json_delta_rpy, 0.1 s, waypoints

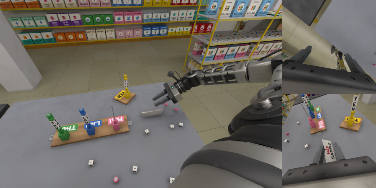R 398 -388 78, 42 70 -58, 85 -52 0, 31. L 385 371 202, 0 0 -100, 0 -100 0, 110. Base. Camera 105 -53 500, 59 -48 -65, -63 -78 0

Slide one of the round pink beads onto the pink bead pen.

{"right": {"position": {"x": -6.3, "y": -68.3, "z": -30.0}, "rotation": {"roll": -10.2, "pitch": 6.1, "yaw": -2.8}}, "left": {"position": {"x": -0.2, "y": -0.8, "z": 0.3}}, "base": {"forward": 0.2, "left": -0.2, "turn_left": 0.0}}
